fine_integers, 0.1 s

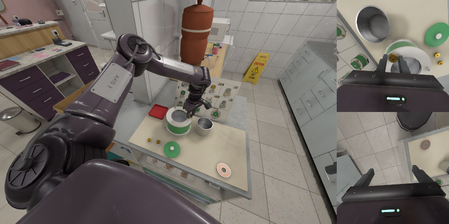R 459 -354 336, 0 0 -100, 0 100 0, 110. L 581 181 148, 0 0 -100, -94 35 0, 31. Base. Head 34 48. Camera 123 42 690, 55 37 -74, 55 -83 0
45850,-35378,33567,5,-31413,21,11000,58136,18128,14768,17899,-25812,-21,3131,0,0,0,5856,8370

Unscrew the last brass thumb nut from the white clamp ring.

45848,-35391,33567,5,-31412,35,11000,58091,18130,14790,20528,-23776,-21,1751,-12,-6,1,5851,8369
